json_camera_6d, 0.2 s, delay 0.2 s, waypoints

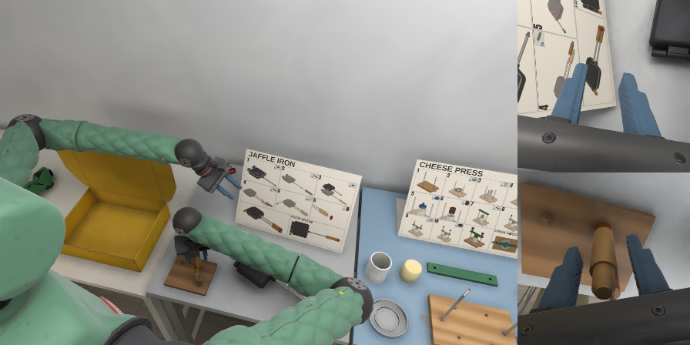R -208 290 1198, 1 69 72, 98 -16 14, 44. L -82 63 1181, 63 59 52, -56 80 -23, 32. Base. Camera 1136, -1 -70 -72
{"right": {"position": [-0.208, 0.290, 1.198], "rotation": [-0.208, -0.703, 0.680, 0.978, -0.158, 0.135], "gripper": 0.044}, "left": {"position": [-0.082, 0.063, 1.181], "rotation": [0.544, 0.146, -0.826, -0.559, 0.797, -0.227], "gripper": 0.032}, "base": [0.000, 0.000, 0.000]}

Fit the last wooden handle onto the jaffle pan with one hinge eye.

{"right": {"position": [-0.207, 0.291, 1.198], "rotation": [-0.208, -0.703, 0.680, 0.978, -0.158, 0.135], "gripper": 0.000}, "left": {"position": [-0.081, 0.062, 1.181], "rotation": [0.546, 0.144, -0.825, -0.558, 0.797, -0.230], "gripper": 0.032}, "base": [0.000, 0.000, 0.000]}
